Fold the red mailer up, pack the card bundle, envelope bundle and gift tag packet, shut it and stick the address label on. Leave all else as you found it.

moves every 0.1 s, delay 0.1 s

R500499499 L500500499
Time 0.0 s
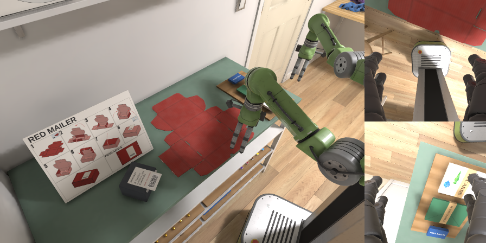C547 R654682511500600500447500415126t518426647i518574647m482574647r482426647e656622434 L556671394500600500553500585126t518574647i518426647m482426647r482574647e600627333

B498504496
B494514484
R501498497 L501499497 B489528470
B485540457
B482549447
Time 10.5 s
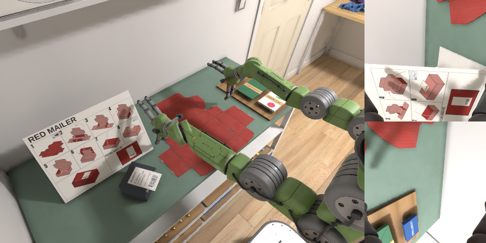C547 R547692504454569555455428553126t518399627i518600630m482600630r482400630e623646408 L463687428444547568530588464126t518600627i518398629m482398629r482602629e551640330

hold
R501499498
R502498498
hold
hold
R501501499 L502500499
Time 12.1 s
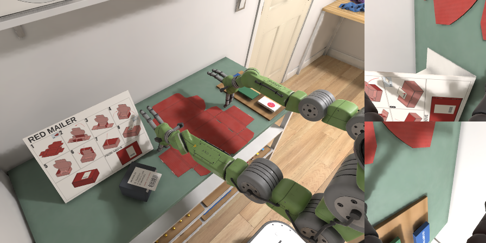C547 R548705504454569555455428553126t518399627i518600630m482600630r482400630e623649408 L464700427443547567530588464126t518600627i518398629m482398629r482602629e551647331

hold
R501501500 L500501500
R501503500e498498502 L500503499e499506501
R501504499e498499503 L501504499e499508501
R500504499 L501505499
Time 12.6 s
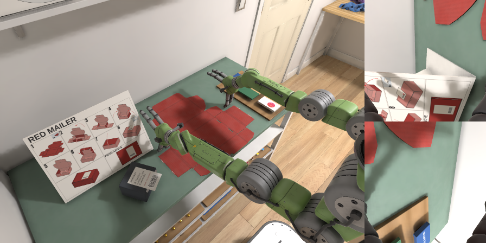C547 R548706504454570555455428553126t518399627i518600630m482600630r482400630e623649409 L464701427443547567530588464126t518600627i518398629m482398629r482602629e550648332

R501504499r500497498 L501504499
R501506499 L501505499r500501499
R501509499r500496497 L500507500
R500500499 L500500500
Rr500496496 Lr500502498
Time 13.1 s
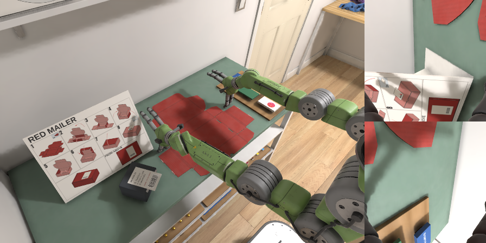C547 R548707505454570555455428553126t518399627i518600630m482600630r482400630e622648410 L464702427443547567531588464126t518600627i518398629m482398629r482601630e550649332

Rr500495496 Lr500503498
Rr500498499
hold
hold
R506501495500501501500r500500499 L505500496501500501500r500503497
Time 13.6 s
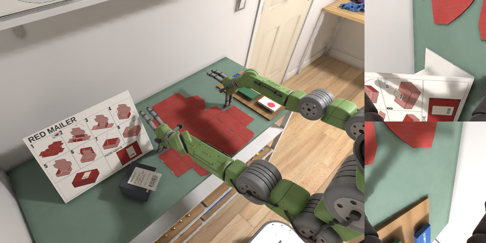C547 R548707505454570555455428553126t518399627i518600630m482600630r482396628e622648409 L464702427443548567531588464126t518600627i518398629m482398629r482601630e550649332

R511501492 L509500494e508508493
R515501488500500501500 L513501491499501499500r500504496e510511491
R517501485 L515503488497501497500r500505495
R519501482r500497497 L516504485495500496500
R521501480r500497497 L517505484494500495500
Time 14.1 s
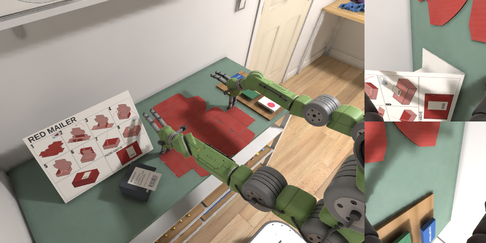C547 R553707500454570555456428554126t518399627i518600630m482600630r482399629e627652403 L468703424445549567531587462126t518600627i518398629m482398629r482601630e555652327

R522501479r500496496 L518506484494500495500r500506495
R522501479 L517506484494500494500
R521501479r500495495 L517506484494500494500
R521501479r500494494 L518507483494500494500e509502491
R519501481500501501500r500493494 L516506485494500495500r500506495e508504492
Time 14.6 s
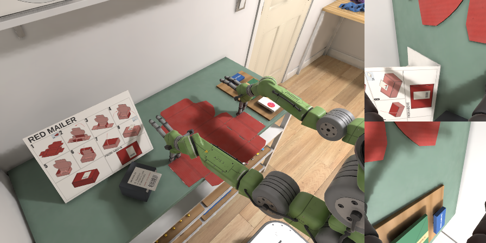C547 R564707489454569555456428554126t518400628i518600630m482600630r482401631e637658391 L477705415450562561539579452126t518600627i518398629m482398629r482602629e560649322

R515501485r500492493 L513505488495500496500
R509501491r500491492 L507504493
L503502498r500502497
Rr500492493 Lr500501498
Rr500492493 Lr500500498
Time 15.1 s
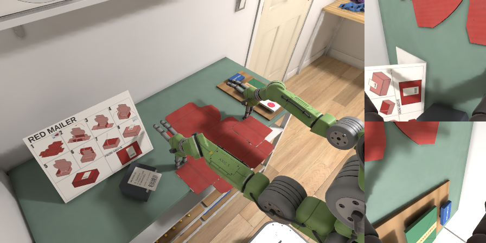C547 R570707482454569556457428554126t518399627i518600630m482600630r482399629e643660384 L482707410453569556543573447126t518600627i518398629m482398629r482605626e563650319

R500500499t500503502i500497502m500497502r500500499 L501499500t500497502i500503502m500503502r500496502
R499489500500499500500t500508507i500491506m500491506r500511507 L500488500501500500500t500491508i500510506m500510506r500490507e501502499
R497478499500497499500t500512510i500487508m500487508r500515510 L502477499t500488510i500513508m500513508r500487508e504504497
R498477493500490494500t500512510i500488508m500488508r500513509 L516475495499499499500t500488509i500513508m500513508r500487508e512507491
R499485484500483489500t500513509i500490506m500490506r500512508 L532479490498499498500t500488509i500511508m500511508r500489507
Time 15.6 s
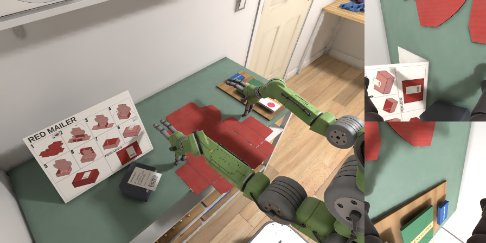C547 R569702483454570554455428553126t518406634i518592635m482592635r482406634e642659385 L482702410454569556544572447126t518593634i518407634m482407634r482594634e564651318

R500494479499479486500t500512508i500489507m500489507r500511507 L542488487497499497500t500490507i500512508m500512508r500490507
R501501477499478484500t500511507i500489507m500489507r500513508 L547496487496500497500t500490506i500512507m500512507r500489507
R501505477499478484500t500501500i500496502m500496502r500506503 L548501487496500497500t500490504i500513505m500513505r500489506
R500507477498478484500t500511503i500480506m500480506r500522507 L548501487496500496500t500492503i500512503m500512503r500488504
R500507477498478484500t500501500i500497502m500497502r500503502 L548501487496500496500t500495501r500489501
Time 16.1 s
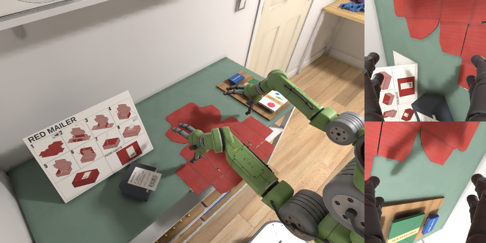C547 R569700471456582537422445531126t518423645i518577645m482577645r482422645e641655386 L504697403456574551548567443126t518576645i518425645m482425645r482577645e576650308

R500506476499478484500r500500501 L547501486496500496500t500496500i500505500m500505500r500494500
R501507476499478484500t500498501 L548501486496500496500t500495500r500497500
R500506476498479484500t500506502i500487504m500487504r500513504 L549501487496500496500t500500502i500508502m500508502r500493502
R500506476498479484500t500501501i500500499m500500499r500499500 L548501487495501496500t500490504i500522503m500522503r500477503
R500506477498478485500i500503499m500503499r500497499 L547502487495501496500t500498500i500501500m500501500r500499500
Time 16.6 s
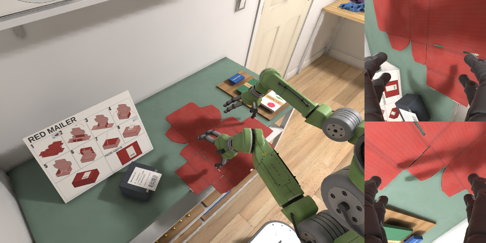C547 R569705458472594519404473495126t518426647i518571648m482571648r482429648e636652387 L530697395461580545552560439117t518568647i518435647m482435647r482565647e583651295

R500507476498478485500 L547504487496500496500t500492500i500508501m500508501r500492501
R500507476499479484500 L546508487496500496500t500503497i500487498m500487498r500513498
R500507476499479484500 L540518490497500497500t500503498
R500509476499479485500 L532529494498500498500
R500515479499481486500 L523536497
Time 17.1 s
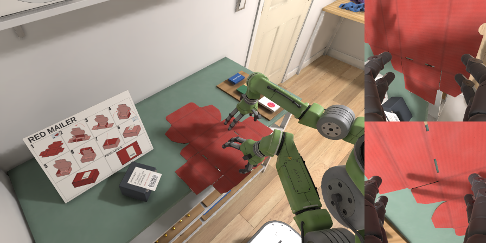C547 R570709445495599509410500456126t518425647i518574647m482574647r482427647e630649387 L554702388466585540555552435111t518564647i518437648m482437648r482562648e583651287

R500522482499484488500 L516537500
R500522489499491493500 L506532504
R500518496 L498524509
R501515499 L494516510
R502514500 L493508509
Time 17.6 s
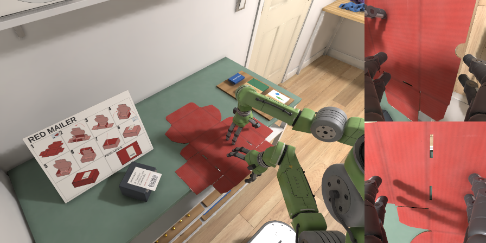C547 R569719438510599508424513436126t518425647i518575647m482575647r482427647e625651387 L560720390466586539556551434116t518566646i518434647m482434647r482566647e582657289

R502514499i500499500m500499500 L495495506
Rm500498500 L498484502501500500500
Ri500497501 L498478501502500501500
Rm500497501 L497477503503500502500
L495476505503500503500t500498501
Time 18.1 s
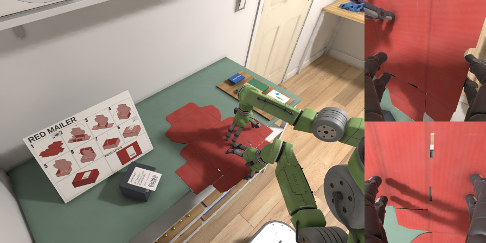C547 R569720438506600506424509436126t518425647i518576646m482576646r482427647e625651387 L559716392466585540555553435118t518567646i518434647m482434647r482566647e582656291

Ri500496502m500496502 L494475508504500503500r500499500
Ri500495502 L492477510504500503500t500496502
L491479511504500503500t500495502r500497500
Rm500496502 L489480513505500504500t500494502
Ri500494502m500495502 L487483515506499505500t500495501i500502500m500502500r500496501
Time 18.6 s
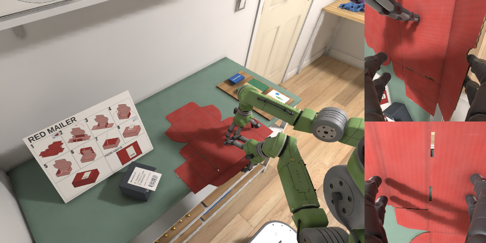C547 R569720438506600506424509436126t518425647i518576646m482575646r482427647e625651387 L555704396461580546551560439119t518569646i518434647m482434647r482568646e582655290

Ri500494503 L485487517507499506500t500492502i500508502m500508502r500489503
L484492518508500507500t500488502i500515503m500515503r500482504
Ri500493503m500495502 L485497518508500507500t500489502i500512502m500512502r500485503
L486501517509500507500t500494501i500504500m500504500r500492501
Ri500492503m500494503 L487506515509500507500
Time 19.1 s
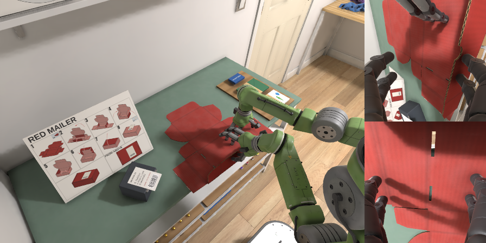C547 R569720438506600506423509436126t518425647i518576646m482575646r482427647e625651387 L548699404453569555545572447101t518563648i518446649m482446649r482560648e582658293

Ri500491503 L489510512507500506500t500499500i500495499m500495499r500499500
L494508507504500504500t500499500i500494499m500494499r500502500
Lt500500499i500491498m500491498r500507498
Ri500491503m500494502 L497505502t500502499i500491498m500491498r500510498
R504511499502499495500i500491504 Lt500503500r500512498
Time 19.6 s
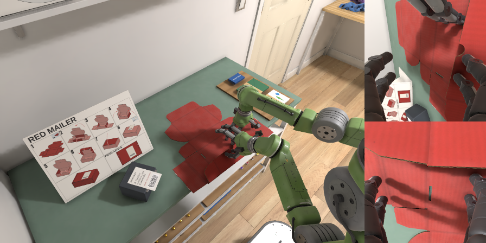C547 R569720438506600507423509437126t518425647i518575646m482574647r482427647e625652387 L545700409449561561539580454108t518564647i518440648m482440648r482557648e582661295

Lr500513498
Ri500490504 Lr500513497
R499501501500500500500 L499501501500500500500r500510497
Rm500494502 Lr500501499
Lr500496501
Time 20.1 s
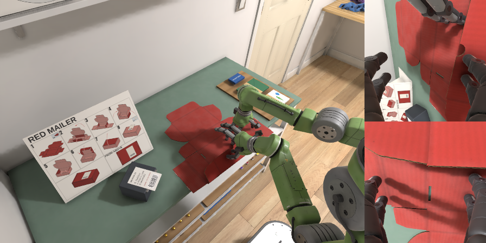C547 R568720438504600505423506437126t518425647i518573647m482572647r482427647e626652387 L544700409450561561539579453116t518566647i518434646m482434646r482571645e582660295

Rm500501500
Ri500496501 Lr500496501
R502503499502500497500i500497501m500502499 L499503500t501500500
R504509499504499494500m500502499 L498507500501499502500
R506513499505499493500i500498501m500503499 L497509500t501499500
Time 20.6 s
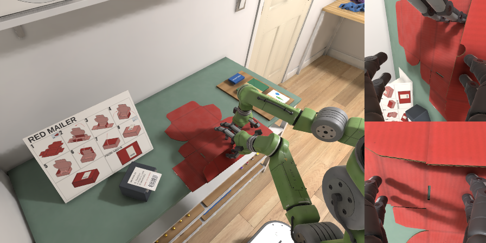C547 R568719438505600506423508436126t518426647i518571648m482571648r482427647e625651387 L544700410450561561539579453117t518567646i518434646m482434646r482567646e582660295

R506515498503500494500i500497501m500502499 L498508501501499502500
hold
L497507502t500501500
hold
hold
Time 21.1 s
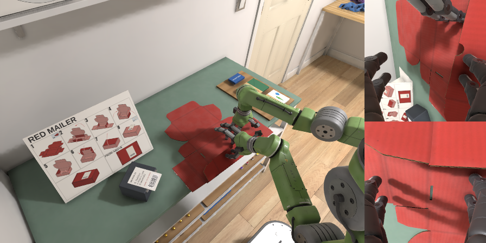C547 R569719439508599507423511437126t518425647i518575646m482574646r482427647e624651388 L544700409449560561539580454116t519565646i518434646m482434646r482566646e582661295

Rt500501500i500496502m500498501 L498505500500499501500t500500501i500501500m500501500r500498500
Rt500507500i500493501m500493501r500506500 L501497493496502497500t500494500i500507500m500507500r500493500
Rt500512500i500489501m500489501r500511500 L505489485491505494500t500489500i500512500m500512500r500487500e502494492
R504514496504499494500t500511500i500487501m500487501r500511500e498505496 L510485473489504493500i500513500m500513500r500487500e502500486
Rt500509499i500484501m500485501r500509499 L512485463490501491500t500492500i500513500m500513500r500487500
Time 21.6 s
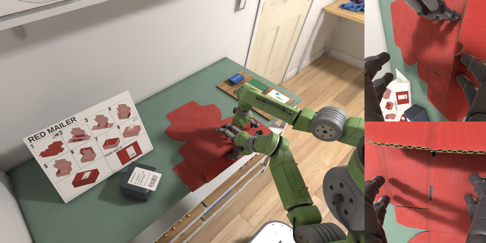C547 R568720439507600507424510436125t518433647i518574645m482574645r482433647e625651388 L545698406454567559541574447104t519560646i518441646m482441646r482560646e582659293

Rt500500501i500488504m500489504r500503501 L502484462492496489500t500495500i500511500m500511500r500494500
Rt500510502i500472506m500472505r500519502 L488483468494492486500t500495500i500506500m500506500r500494500
Rt500524501i500453503m500454503r500538499 L480489481497489483500t500494500i500504500m500504500r500495500
R508511500t500532499i500441499m500442498r500548494 L477496492500486482500t500501500r500497500
R508503500503503494500t500527496i500445493m500449492r500537490 L476501500502483482500t500490500i500521498m500521498r500480498
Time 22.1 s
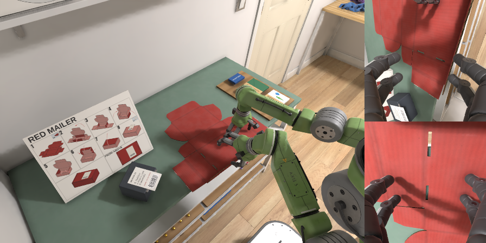C547 R567719438507599508424510436096t518450649i518562647m482558647r482457649e624651387 L543691389468582547561556444079t519549646i518455646m482455646r482546646e585654288

R506494499503507495500t500480498i500510499m500524498r500468499 L476504504502483482500t500499500i500501500m500501500r500499500
R497487493502513499500i500536501m500540502r500456503 L477504505503483483500t500497500i500500501m500500501r500499500
R492490485501518501500t500475500i500537501 L477504503503483483500t499500500i500490501m500490501r500508501
R491496481500521502500 L478504502504483483500t500499500i500495500m500495500
R490500481499522504500t500498500 L477504502504483483500t500499500
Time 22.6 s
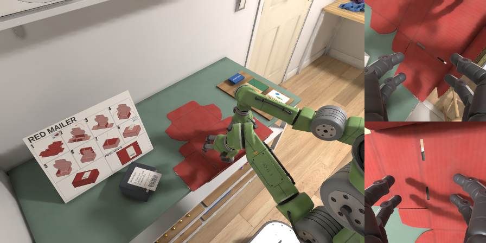C547 R568717435511599507414513451095t518444647i518554647m482553647r482447647e624649386 L530693391483589543590531470070t519545647i518459647m482459647r482541646e581652300

R489502482499521504500i500501500 L477505504504484483500
R489502483498521504500 L476505505504483483500
R490502482498522504500 L477505504503483484500
R491503483499521504500 L477505504503483484500
R494508487499515504500 L478505504504484483500
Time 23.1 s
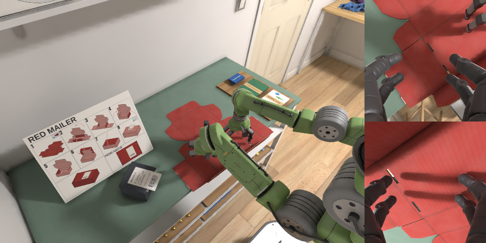C547 R561717425506600501401506490100t518442647i518558647m482558647r482442647e623647383 L518696393499589545600500503072t519544647i518456647m482456647r482543647e571650310

R497513492499508502500 L478506505505484483500
R499514496499504501500 L478508508506484484500
R501514499500501501500 L478510511506484483500
R503514498503500502500 L479512515507484483500
R504512497506500502500i500503500 L480515519508485483500
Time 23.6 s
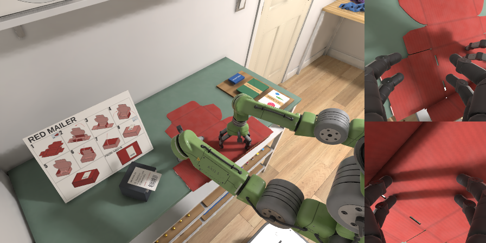C547 R558721421499600501400499506097t518442647i518556646m482557646r482442646e624648382 L506700398513583554589466531072t519544647i518456647m482456647r482544647e558649317

R505511497508500504500i500504500 L481519525510486484500
R506511496509499506500i500505500 L483520528512487485500
R507511496509499507500 L487518524511489488500
R507511496509500508500t500502501i500506500 L491514519508492491500
R506512497509500508500 L496508511505495496500
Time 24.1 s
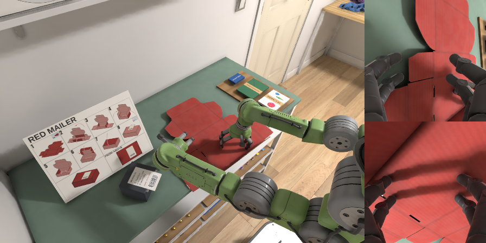C547 R558720421492599514401491505099t518441646i518556646m482558647r482442646e631652376 L496709411521566572564435541072t519544647i518456647m482456647r482544647e545651324

R505512497509499507500i500505500
R504513498506499505500t501501502
hold
hold
Rt501500501
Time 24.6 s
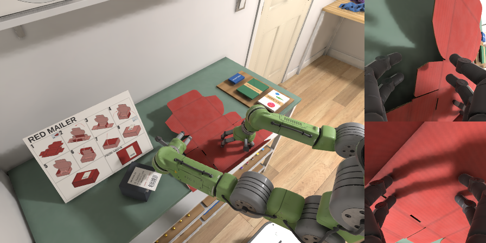C547 R559719420484596525402483504100t518443647i518559646m482558647r482442646e638654371 L495710413520562575560431541072t519544647i518456647m482456647r482544647e544652325

hold
Rt501500501
L500501502
Rt501499501i500502500 L500502503
hold
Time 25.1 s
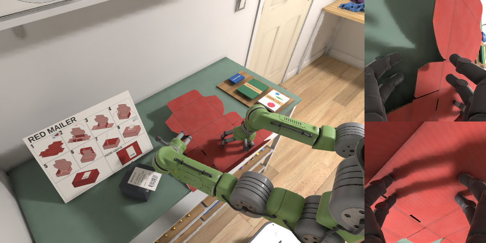C547 R559719420484596524402483504100t518443647i518559647m482558647r482442646e638654371 L495711414520562575560431541072t519544647i518456647m482456647r482544647e544652325

hold
hold
Re505505497 L508500507503502497500e499505502
Re505504497 L517500514507504494500e499510503
L522498515508505493500
L522493512507505494500
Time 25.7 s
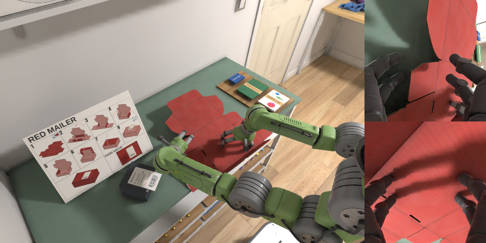C547 R559719420484596524402483503100t518442647i518558646m482558647r482442646e638654371 L499711417525558578558427536072t519544647i518456647m482456647r482544647e544654326

L517484504505504496500
L513476497503503498500
L513474495505505497500
L516478497509508496500
Rt500499500 L519486503509508496500
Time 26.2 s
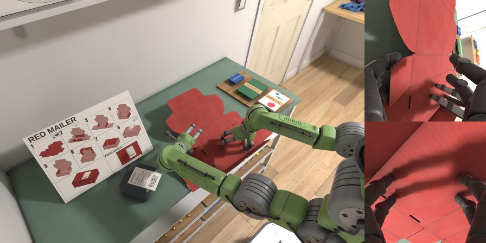C547 R559719420484596524402482503100t518442647i518558646m482558647r482442646e638654371 L508701418535548581555420523073t519544647i518455647m482454647r482544647e547654324

L522493508507506496500m500504500
Ri500502501 L521499512504504497500m500505500
L516502512
L500502503m500505500
Ri500502500 L485503493
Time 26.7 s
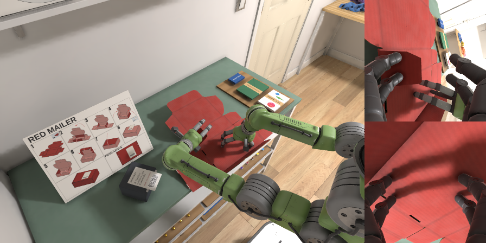C547 R559719420484596524402483504100t518442646i518558647m482558647r482442646e638654371 L519697421545537581552415510073t519544647i518456647m482456646r482544647e549655325

R503515500t501499501 L477507490
L477514493
L484522502m500499500
L493526511m500498500
L503524518
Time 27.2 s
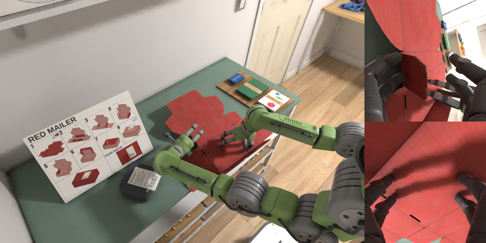C547 R559719420484596524402483504100t518442647i518558647m482558647r482442646e638654371 L509702419546536581552415509073t519544647i518456647m482458646r482544647e541655327

L511517520
L515509518
Ri500501499 L515503514
R503516501498500499500 L511502507501501502500
R502518503494500496500t501499500 L505501501502502504500
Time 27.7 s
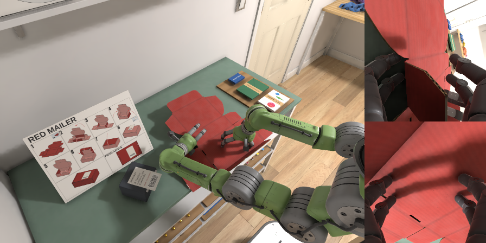C547 R559719420484596524402483504100t518442647i518559647m482558647r482442646e638654371 L514710427545537581552415509073t519544647i518456647m482457646r482544647e541656332

R501518504492500494500 L502501499503503504500
R502518504492500493500i500500501 L502501499503503504500
R502518504492500494500t501499501 L502501499503503504500
R503518504492501494500 L503500499503503504500i500504500
R503518505492501493500 L503500499503503504500i500506500
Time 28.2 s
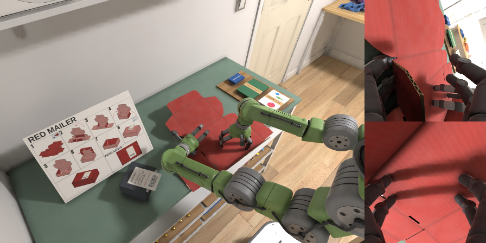C547 R558720421494599509400494504101t519441646i518558646m482557646r482441646e629650378 L517711427547536581558419502077t519544647i518451647m482457646r482544647e542658332

R504518505493500493500i500501502r500502501 L503500498503503505500i500508500
R504517503496500495500m500502501 L505499496505505510500i500509500
R506516502t499501500r500503501 L507498492508506515500i500510500m500502500
Rr500504501 L509498490509507517500i500511500
Rm500503500r500504501 L509500490509507517500i500512500m500503500
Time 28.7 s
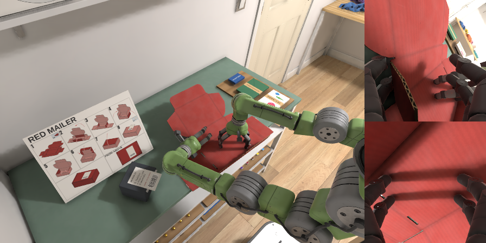C547 R558721422499600499400499504100t520441647i518557647m482556646r482440646e623648383 L519711424548535581570429490077t519544647i518451646m482454647r482544647e544660329

Ri500502500m500503500r500504501 L508502491510507517500
Rt499501499 L508504491510508517500i500511500m500504500
R505516501499501496500t499501500r500505502 L507505491509508517500i500511500m500504500
Rm500503501 L507506492509508517500
L507507492509508517500i500510500
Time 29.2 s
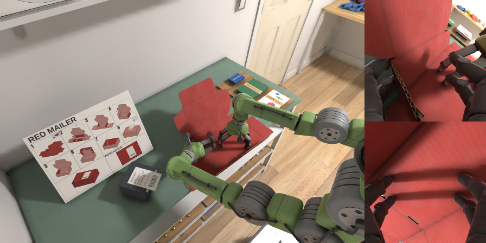C547 R558721422500600500400500504100t518442646i518558647m482557646r482441646e623648383 L522711419548535581585458468073t519544647i518455646m482455647r482544647e550665324

Rm500504501 L506508492509508516500m500503500
Rr500506502 L505508492509508516500
L505509492509509517500
L504510492509509517500m500502499
Rr500506501 L504510494509508515500
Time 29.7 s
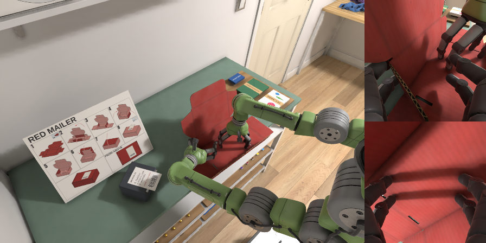C547 R558721422500600500400500504100t518442647i518558647m482558647r482441647e623648383 L525713414549534580586494450073t519544647i518456647m482457647r482544647e552668321

L504508496505505509500i500510499m500501499
L502505499
Lm500500501
Rm500503500 Lm500499500
Li500508500
